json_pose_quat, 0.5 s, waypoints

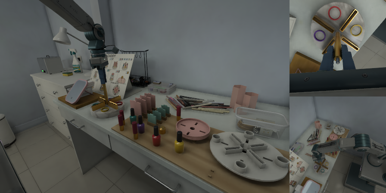R 589 234 167, 0 0 -100, -81 -58 0, 15. Base. Camera 177 -368 349, 72 59 -37, 61 -79 -7
{"arm": {"position": [0.589, 0.234, 0.167], "rotation": [0.002, 0.890, -0.456, 0.001], "gripper": 0.015}, "base": [0.000, 0.000, 0.000]}

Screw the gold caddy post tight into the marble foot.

{"arm": {"position": [0.590, 0.235, 0.167], "rotation": [-0.001, 0.476, -0.879, 0.004], "gripper": 0.000}, "base": [0.000, 0.000, 0.001]}
